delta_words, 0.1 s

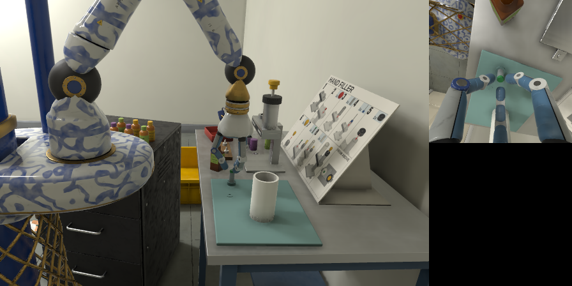R 67 370 827, 0 100 0, 99 0 -13, 21, tips 0 -19 146, 16 9 145, -15 9 145. Base. Camera 1234, 2 35 94, 100 -5 0

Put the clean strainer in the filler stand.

R down 13 tipaway 0 close 4t500503501i498499501m501499502 B500500500
